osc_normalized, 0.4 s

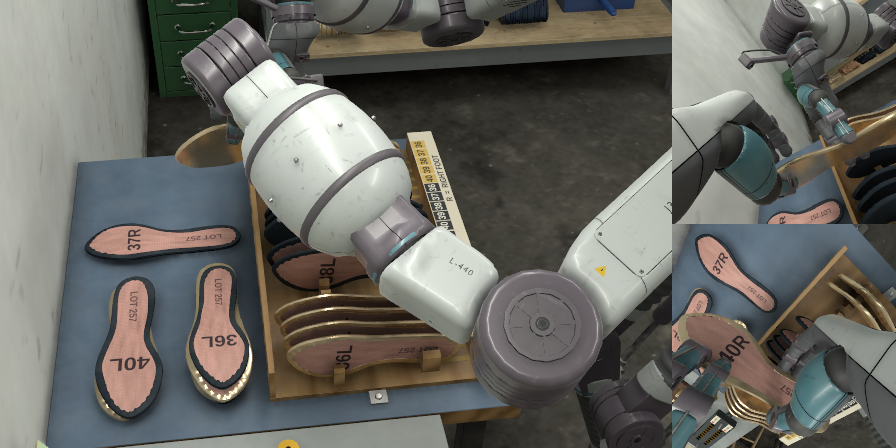R 628 -56 187, -9 95 -28, 12 -27 -96, 53, tips 21 21 153, 30 95 154, 6 94 154. L 716 -35 234, 7 -24 -97, -9 96 -25, 24, tips 22 -35 153, 30 -79 154, 6 -79 154. Base. Camera 712 1062 993, -10 -75 -66, -99 12 1

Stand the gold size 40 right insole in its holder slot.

[0.000, 0.000, 0.000, 0.000, 0.000, 0.000, 0.36, 0.000, 0.000, 0.000, 0.000, 0.000, 0.000, 0.000, 0.000, 0.000, -0.002, -0.003, -0.006, 0.000, 0.000, 0.000, 0.80, -0.005, -0.024, 0.001, -0.001, 0.043, 0.001, 0.001, 0.042, 0.000, 0.000, 0.000, 0.000]
